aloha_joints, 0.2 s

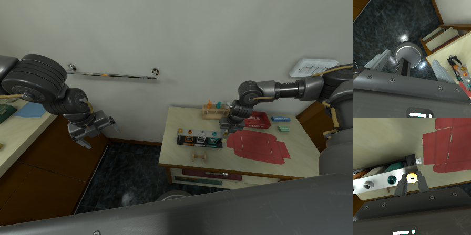R joints 92 49 -116 116 -67 -10 -11, 434 -334 952, 0 0 -100, -24 -97 0, 25. L joints 117 39 -118 134 -69 8 -150, 401 260 1102, 0 0 -100, 47 -88 0, 110. Torso joints 851. Camera 126 -10 1540, 61 -8 -79, -13 -99 0
[2.048, 0.686, -2.054, 2.345, -1.198, 0.147, -2.622, 1.00, 1.600, 0.852, -2.022, 2.028, -1.173, -0.171, -0.193, 0.23, 0.851]

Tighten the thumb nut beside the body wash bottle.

[2.053, 0.689, -2.052, 2.348, -1.199, 0.151, -2.622, 1.00, 1.587, 0.854, -1.995, 2.032, -1.194, -0.169, 0.388, 0.11, 0.850]
